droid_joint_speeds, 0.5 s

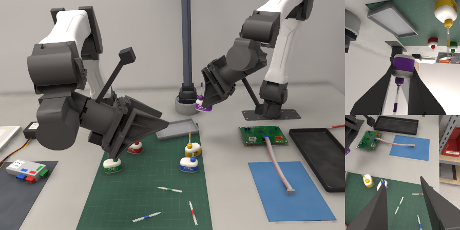R joints 9 31 67 84 33 76, 422 -74 223, -15 82 -55, 94 29 18, 55. L joints 38 -12 119 53 40 -69, 213 49 139, -29 -74 -60, 91 -41 6, 29. Camera 864 -33 498, -85 -3 -52, -1 100 -4

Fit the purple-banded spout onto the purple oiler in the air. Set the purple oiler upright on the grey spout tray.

[-0.10, -0.01, 0.00, 0.02, 0.03, -0.04, 0.27, 0.60, 0.54, -0.09, -0.36, 0.05, 0.01, 0.75]
